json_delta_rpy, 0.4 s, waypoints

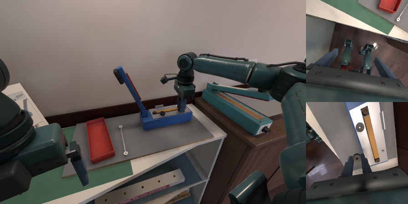R 486 -403 125, 2 0 -100, 95 -33 2, 23. L 296 60 202, 0 0 -100, 0 -100 0, 110. Base. Camera 108 -44 451, 75 -42 -50, -49 -87 0

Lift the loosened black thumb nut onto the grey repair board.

{"right": {"position": {"x": -0.8, "y": 35.3, "z": -48.3}, "rotation": {"roll": 1.1, "pitch": 0.6, "yaw": -49.4}, "grip": 0.17}, "left": {"position": {"x": 0.2, "y": -0.2, "z": -0.1}}, "base": {"forward": -0.2, "left": -0.1, "turn_left": 0.0}}
